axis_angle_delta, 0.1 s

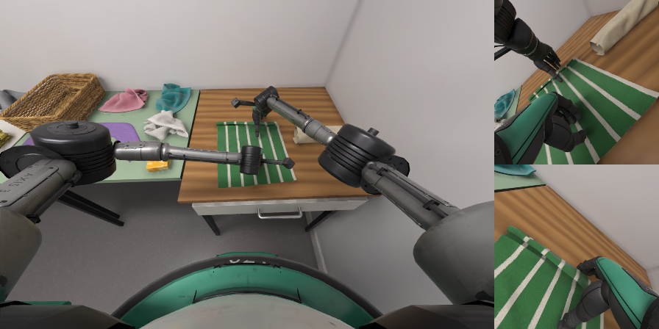R 678 -44 829, -6 0 -100, 100 3 -6, 96, tips 15 -12 123, 21 106 124, 4 106 125, -13 107 122, -27 101 104. L 450 -36 822, 0 -1 -100, -99 11 -1, 20, tips 15 -30 124, 21 -64 125, 4 -64 125, -12 -65 121, -28 -66 109. Base. Head 0 52. Camera 103 0 1349, 57 0 -82, 0 -100 0

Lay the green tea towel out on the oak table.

right position: -0.1 0.0 -0.5; thumb: 0.0 0.0 0.0; index: 0.0 0.0 0.1; middle: 0.0 0.0 0.0; ring: 0.0 0.0 0.0; little: -0.1 0.3 -0.2
left position: 0.0 -0.1 -0.3; gripper: 2.0; thumb: 0.0 0.0 0.0; index: 0.0 0.0 0.0; middle: 0.0 0.0 -0.1; ring: 0.0 -0.1 0.0; little: 0.0 0.0 0.0
base: 0.0 0.0 0.0
